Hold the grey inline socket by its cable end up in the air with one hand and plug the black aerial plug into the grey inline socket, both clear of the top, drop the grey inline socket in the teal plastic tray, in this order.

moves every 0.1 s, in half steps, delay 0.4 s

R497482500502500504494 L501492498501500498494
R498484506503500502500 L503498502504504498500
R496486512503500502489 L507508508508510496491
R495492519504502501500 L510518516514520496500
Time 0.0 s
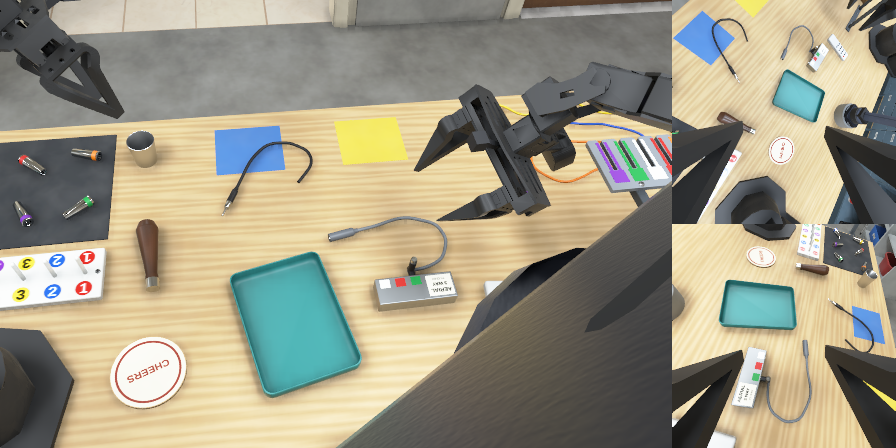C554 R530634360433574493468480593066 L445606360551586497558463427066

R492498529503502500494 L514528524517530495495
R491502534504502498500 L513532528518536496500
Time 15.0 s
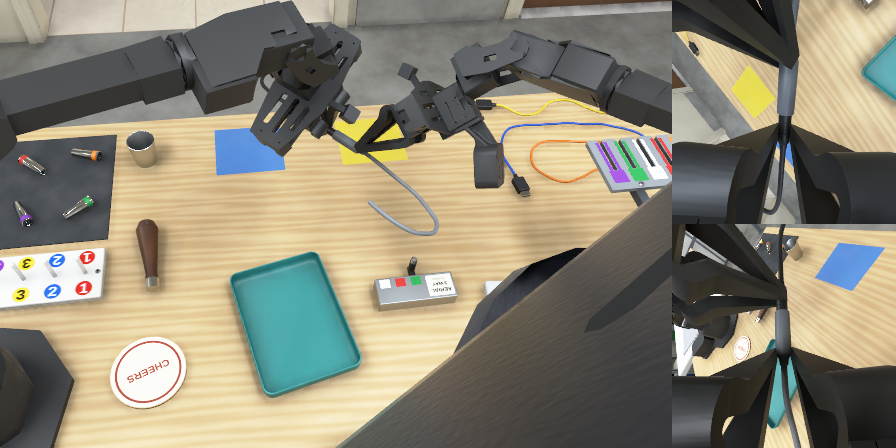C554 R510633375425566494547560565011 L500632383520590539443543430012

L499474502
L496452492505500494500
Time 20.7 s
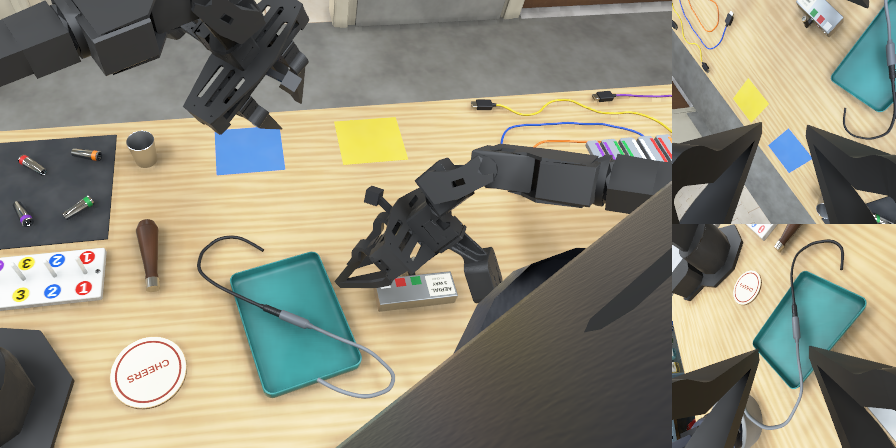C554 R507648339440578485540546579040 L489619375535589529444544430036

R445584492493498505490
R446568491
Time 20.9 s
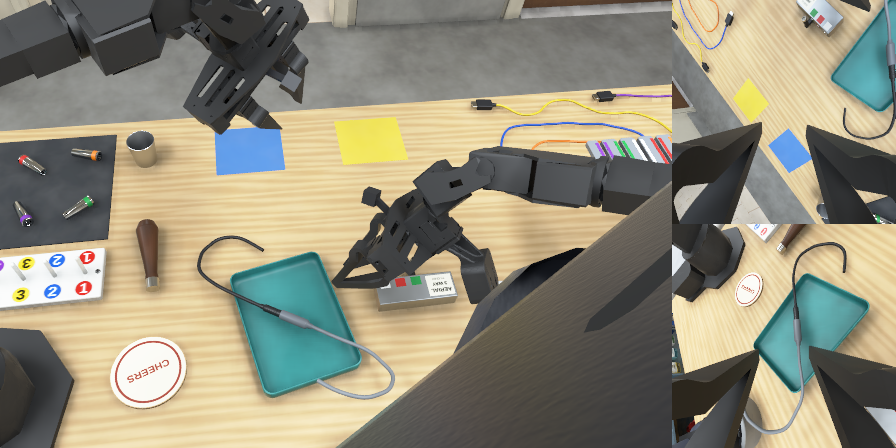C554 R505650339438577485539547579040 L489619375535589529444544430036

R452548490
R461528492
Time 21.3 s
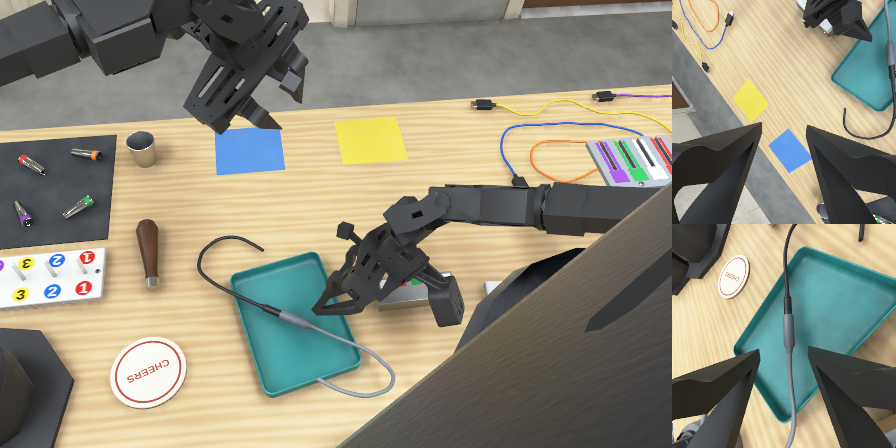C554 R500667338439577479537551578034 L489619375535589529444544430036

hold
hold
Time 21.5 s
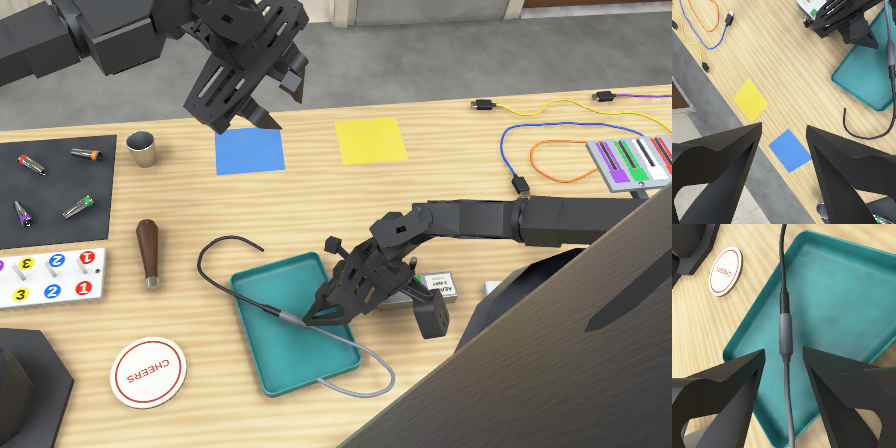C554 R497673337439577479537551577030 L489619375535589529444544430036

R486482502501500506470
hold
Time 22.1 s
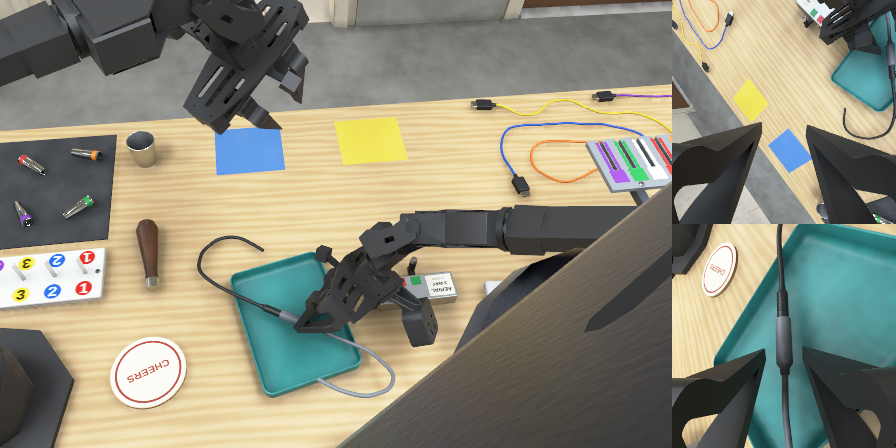C554 R494676337439576479538551577025 L489619375535589529444544430036

hold
hold
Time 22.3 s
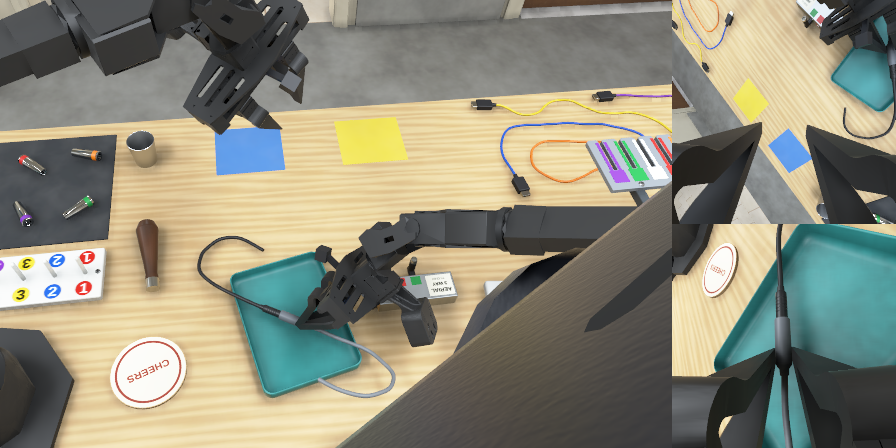C554 R494676337439576479538551577013 L489619375535589529444544430036

R481482511502508507500
R474482520504516508500
R464484530507524511500
R458486533507528513500
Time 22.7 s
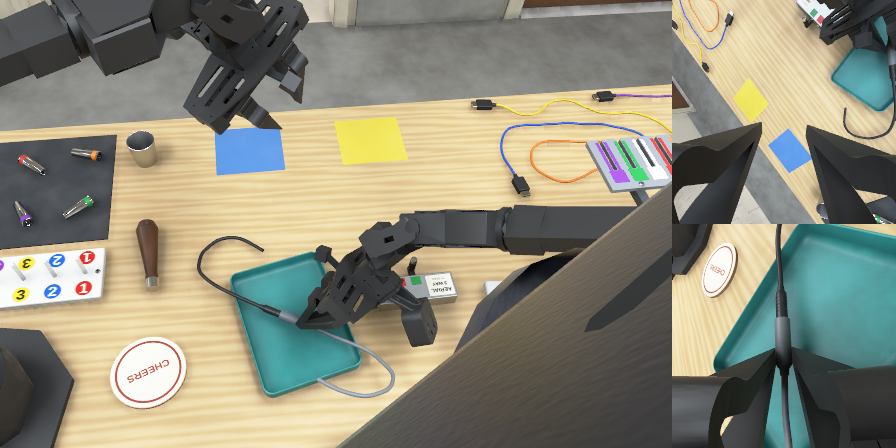C554 R494676337439576479538551577012 L489619375535589529444544430036

R463492527507522511500
R471494518505514509500
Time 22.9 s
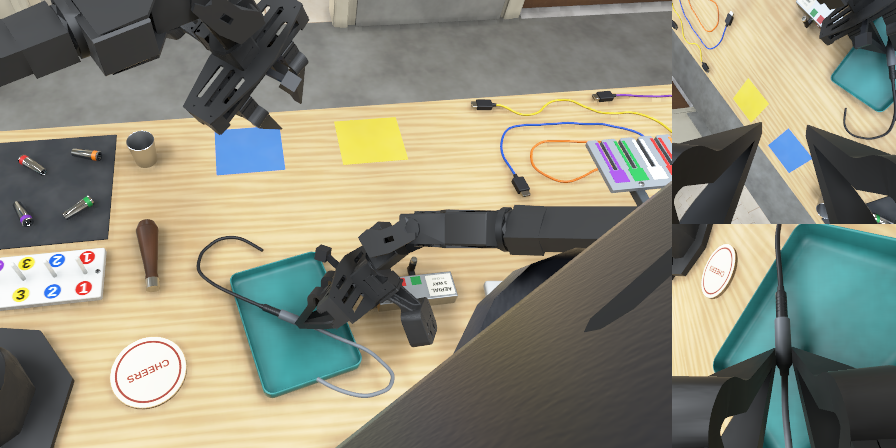C554 R494676337438576480539551577012 L489619375535589529444544430036

hold
hold
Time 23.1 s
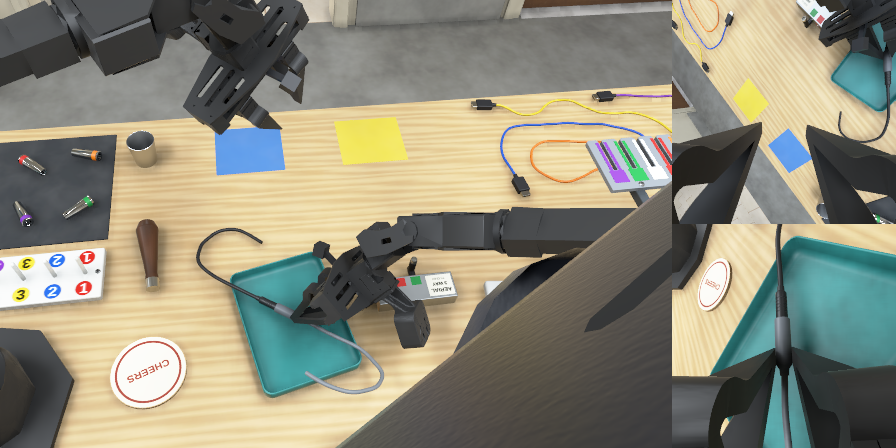C554 R492676340436575486544551574012 L489619375535589529444544430036

hold
hold
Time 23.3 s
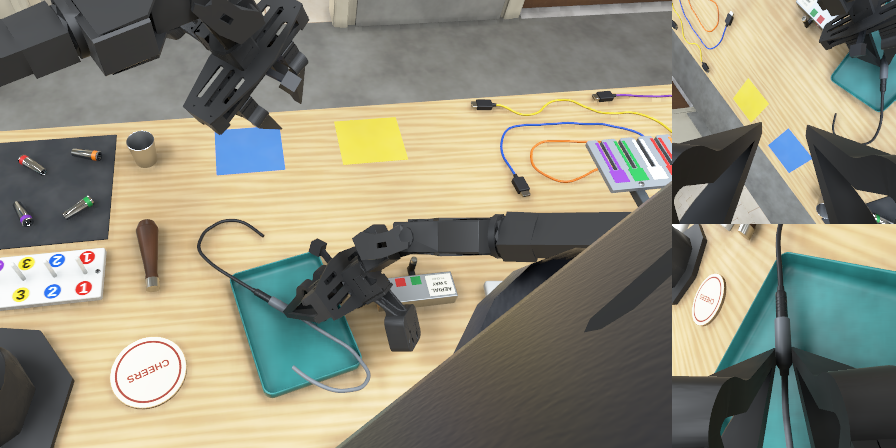C554 R490677342434574491547551572012 L489619375535589529444544430036

hold
hold
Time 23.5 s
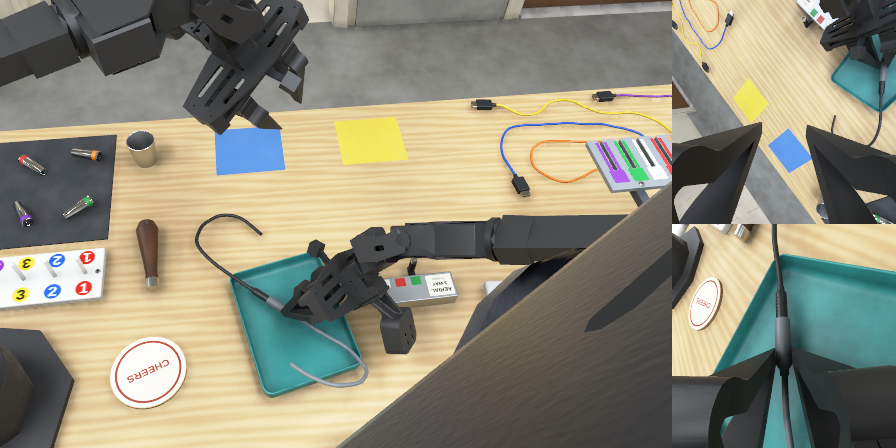C554 R489678342433574492548551572012 L489619375535589529444544430036

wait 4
R488482506501500506511
hold
hold
R491482505
R493478505
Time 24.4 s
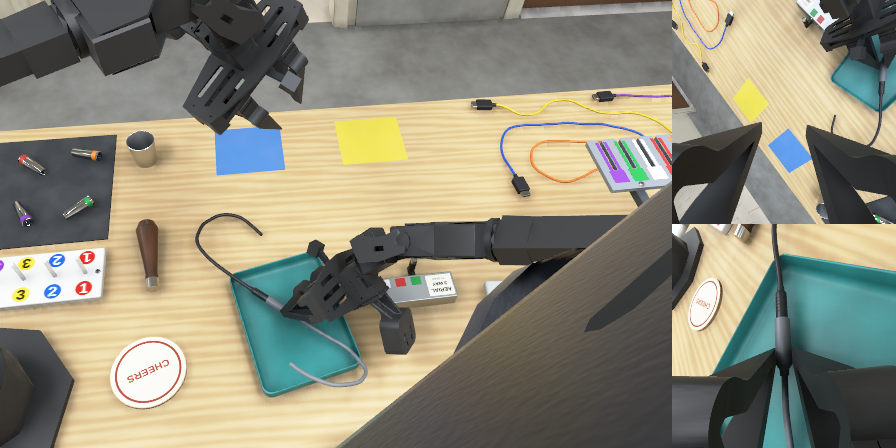C554 R489678342433574492548551572012 L489619375535589529444544430036

R507456508502502504500
R521430509503500505517
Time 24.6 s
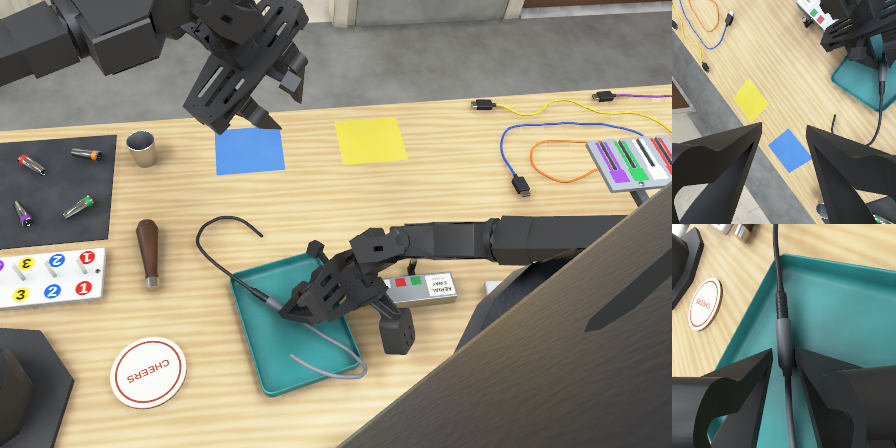C554 R489678342433574492547551572022 L489619375535589529444544430036

R535402510503494505500
R540378511507486508500
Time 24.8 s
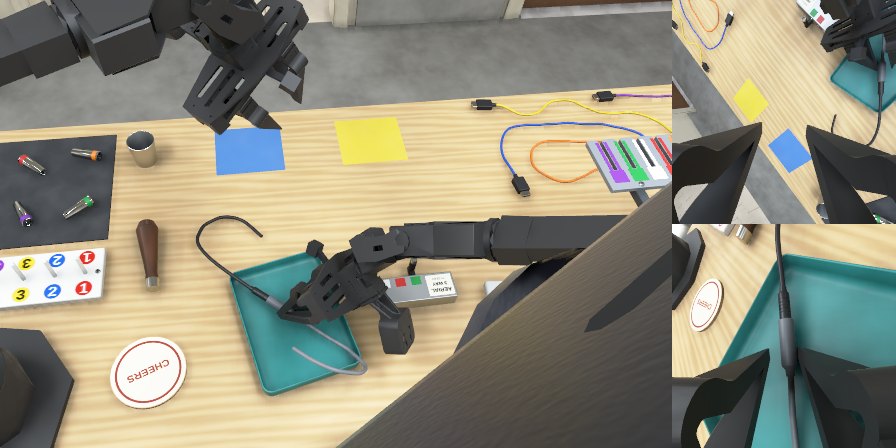C554 R489678342433574492547551572023 L489619375535589529444544430036

R540366514505478509500
R536364513507474511500
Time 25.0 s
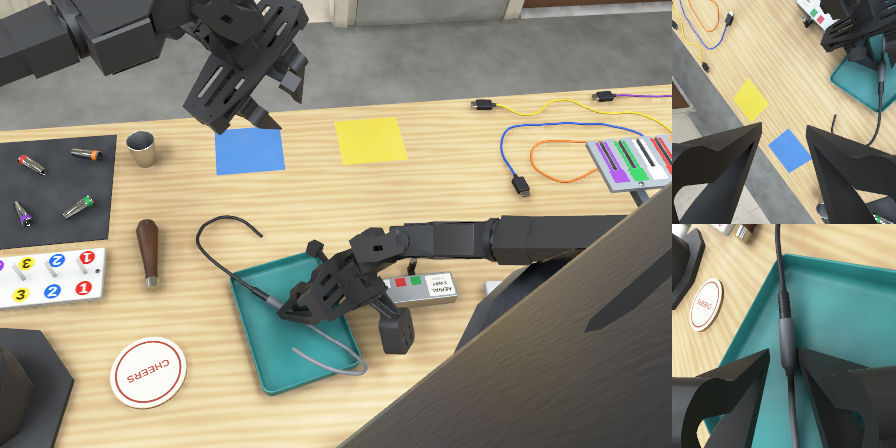C554 R489678342433574492547551572023 L489619375535589529444544430036

R533372510505476509500
R527382508505480509500
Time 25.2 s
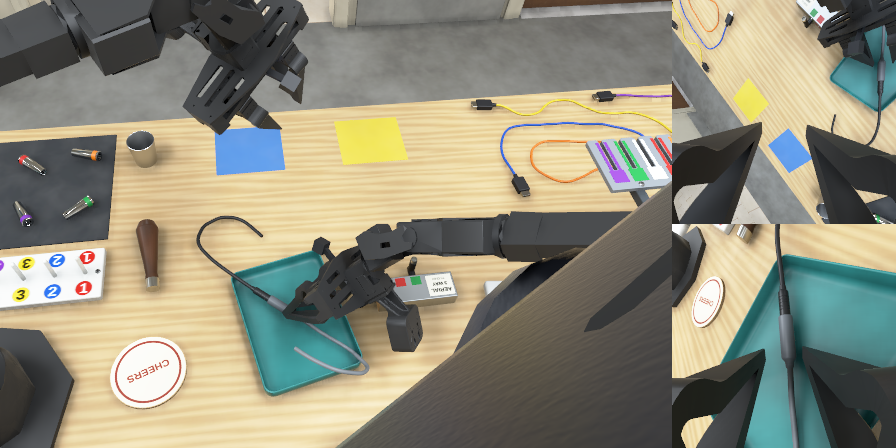C554 R492675342434574491547550572035 L489619375535589529444544430036

R518396504504486508500
R512412501
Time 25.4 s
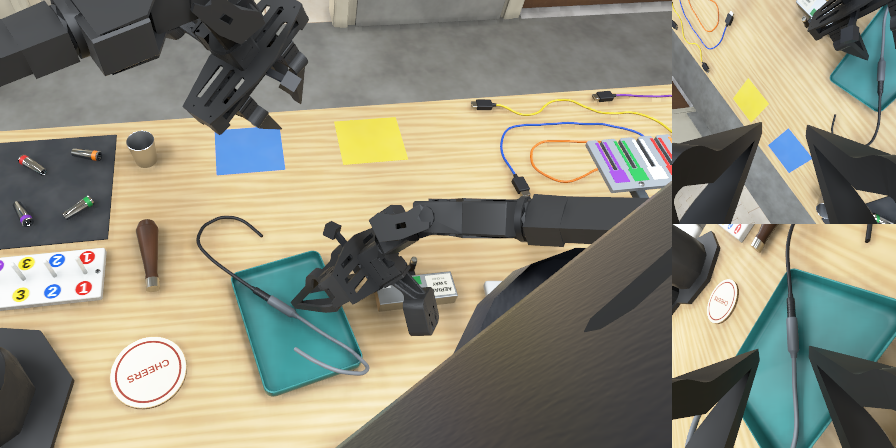C554 R495667343434574488543550575040 L489619375535589529444544430036

R506430502
R499442504505498509500
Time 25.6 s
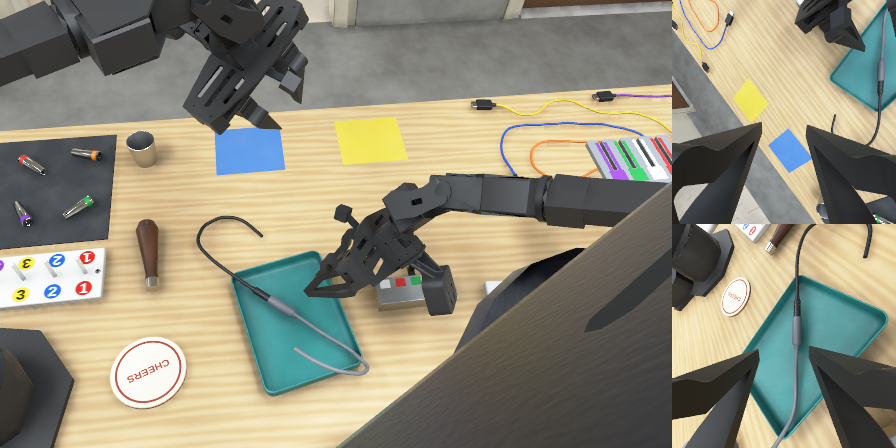C554 R499660343435574484537550578040 L489619375535589529444544430036

hold
hold
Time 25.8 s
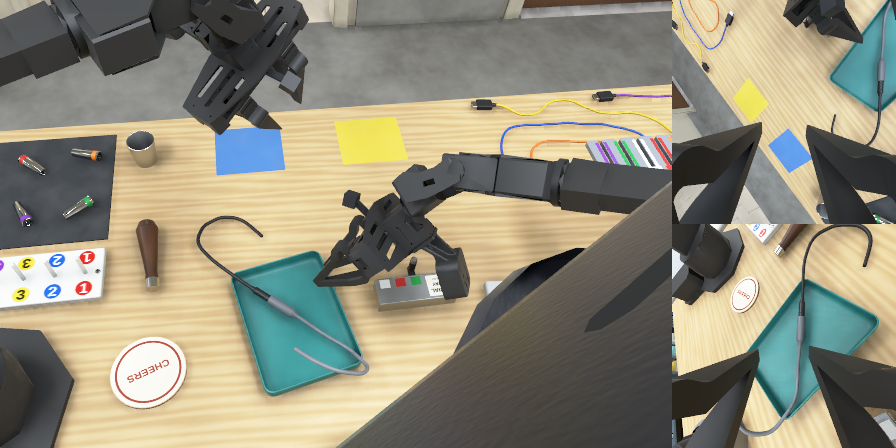C554 R501655343435574480533550580040 L489619375535589529444544430036

hold
hold
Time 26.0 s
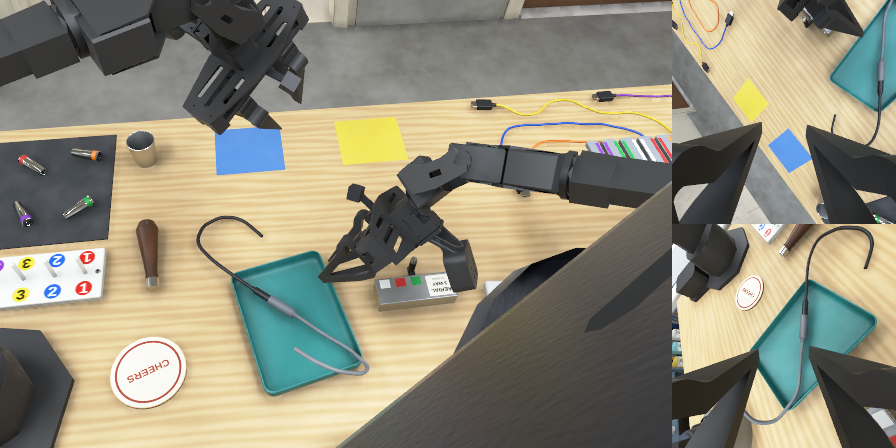C554 R502652343436574479532550580040 L489619375535589529444544430036

hold
hold
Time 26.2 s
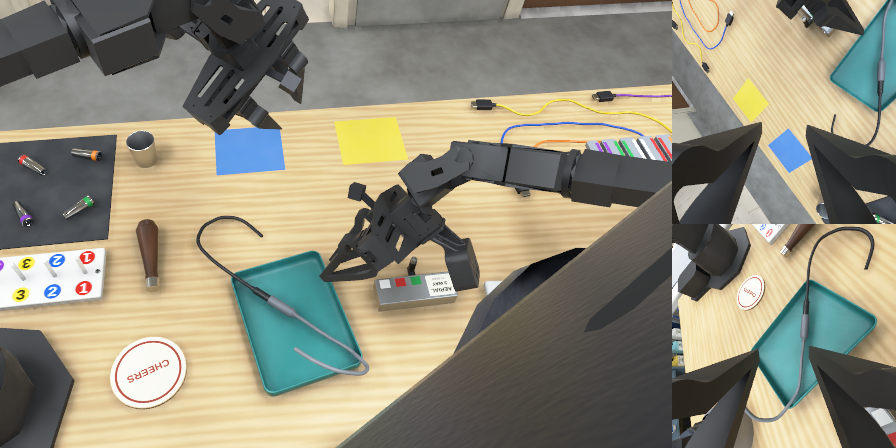C554 R502652343436574479532550580040 L489619375535589529444544430036

hold
hold
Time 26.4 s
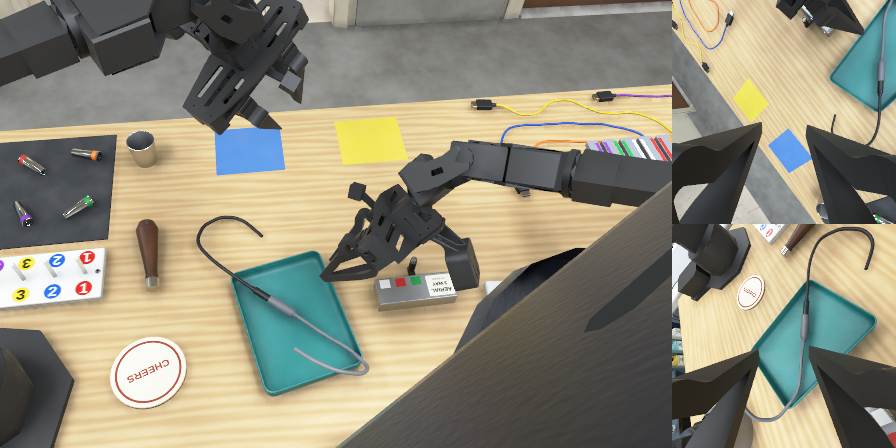C554 R502652343436574479532550580040 L489619375535589529444544430036

hold
hold
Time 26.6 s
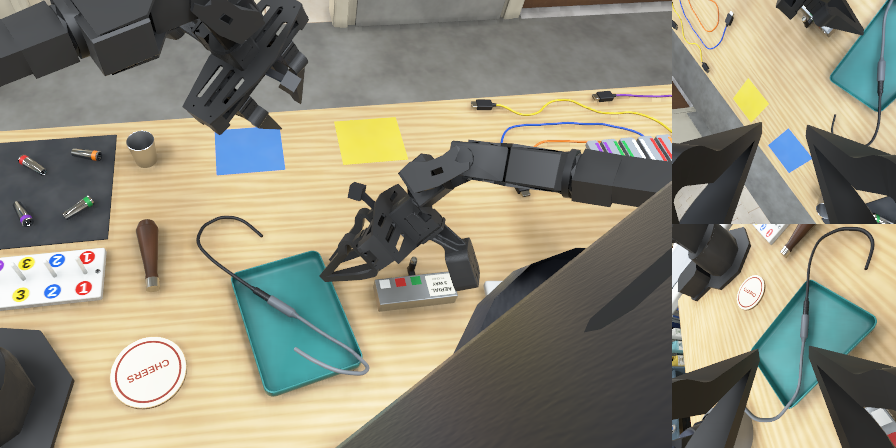C554 R502652343436574479532550580040 L489619375535589529444544430036

hold
hold
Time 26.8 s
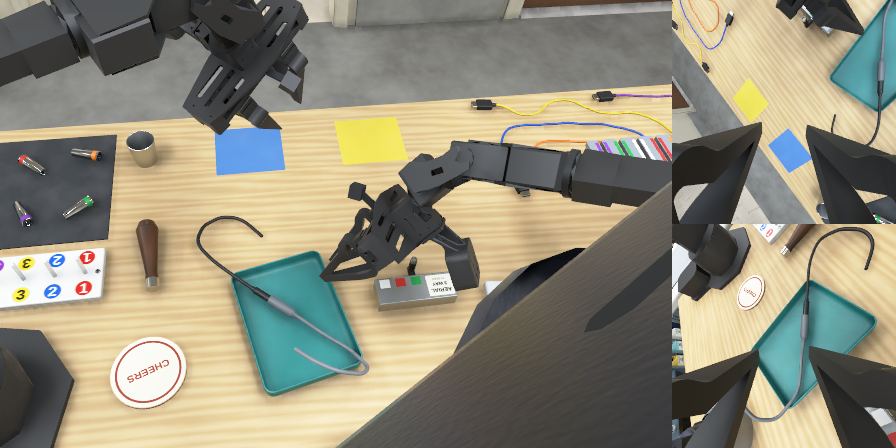C554 R502652343436574479532550581040 L489619375535589529444544430036

done
